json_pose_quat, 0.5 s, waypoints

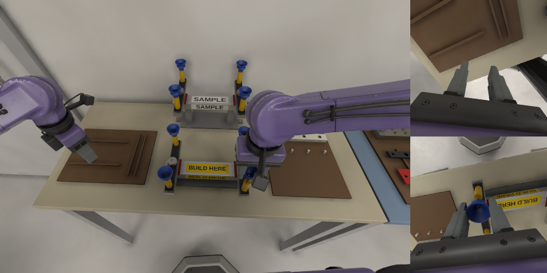R 344 -131 1020, 0 0 -100, 10 100 0, 38. L 437 318 1002, 0 0 -100, -64 -77 0, 38. Base. Camera 125 -4 1465, 61 -3 -79, -5 -100 0
{"right": {"position": [0.344, -0.131, 1.020], "rotation": [0.001, 0.048, 0.999, -0.001], "gripper": 0.038}, "left": {"position": [0.437, 0.318, 1.002], "rotation": [0.001, 0.940, -0.340, 0.002], "gripper": 0.038}, "base": [0.000, 0.000, 0.000]}

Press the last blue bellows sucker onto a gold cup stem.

{"right": {"position": [0.340, -0.131, 1.017], "rotation": [0.001, 0.048, 0.999, 0.000], "gripper": 0.001}}
